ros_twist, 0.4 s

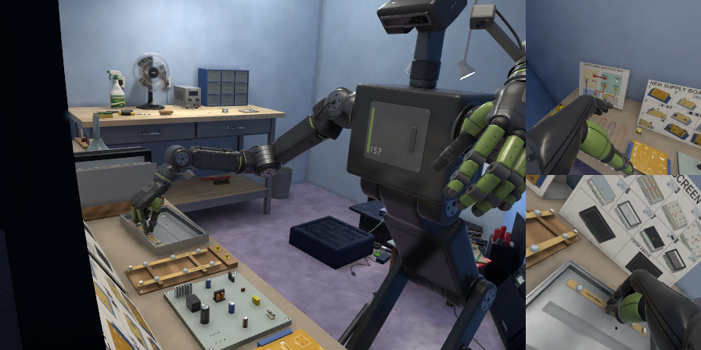R 538 -454 28, 1 0 -100, 100 8 1, 0, tips 15 39 125, 17 50 125, 7 44 70, -10 41 61, -21 40 56. L 436 329 388, 36 -42 -83, -76 -65 1, 96, tips 15 12 123, 21 -106 124, 4 -106 125, -13 -107 122, -28 -104 102. Base. Camera 885 568 513, -56 -78 -29, -82 57 5

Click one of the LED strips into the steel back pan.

right_twist: {linear: {x: -0.002, y: 0.002, z: -0.017}, angular: {x: 0.00, y: 0.00, z: 0.00}}
right_gripper: {position: 0.000}
right_thumb: {thumb_x: 0.000, thumb_y: 0.000, thumb_z: 0.000}
right_index: {index_x: 0.000, index_y: -0.005, index_z: -0.001}
right_middle: {middle_x: 0.000, middle_y: 0.000, middle_z: -0.005}
right_ring: {ring_x: 0.000, ring_y: -0.001, ring_z: -0.003}
right_little: {little_x: 0.000, little_y: 0.001, little_z: -0.003}
left_twist: {linear: {x: -0.004, y: 0.002, z: 0.001}, angular: {x: 0.00, y: -0.01, z: 0.00}}
left_gripper: {position: 0.096}
left_thumb: {thumb_x: 0.000, thumb_y: 0.000, thumb_z: 0.000}
left_index: {index_x: 0.000, index_y: 0.000, index_z: 0.000}
left_middle: {middle_x: 0.000, middle_y: 0.000, middle_z: 0.000}
left_ring: {ring_x: 0.000, ring_y: 0.000, ring_z: 0.000}
left_little: {little_x: 0.000, little_y: 0.000, little_z: 0.000}
cmd_vel: {linear: {x: 0.000, y: 0.000}, angular: {z: 0.000}}
